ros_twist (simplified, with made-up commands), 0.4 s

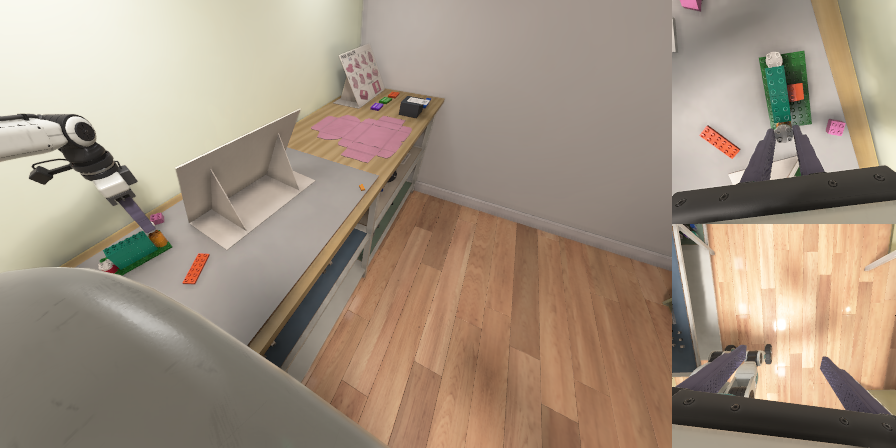R 331 -361 307, 0 0 -100, -16 -99 0, 128. L 271 715 100, 1 1 -100, 22 98 1, 31. Base. Head 30 46. Camera 140 40 563, 60 35 -72, 50 -87 0

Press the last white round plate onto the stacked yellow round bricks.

right_twist: {linear: {x: 0.000, y: 0.000, z: 0.000}, angular: {x: 0.00, y: 0.00, z: 0.00}}
right_gripper: {position: 0.128}
left_twist: {linear: {x: 0.002, y: 0.001, z: -0.011}, angular: {x: 0.00, y: 0.00, z: -0.01}}
left_gripper: {position: 0.001}
cmd_vel: {linear: {x: 0.000, y: 0.000}, angular: {z: 0.000}}
head: {pan: 0.00, tilt: 0.00}
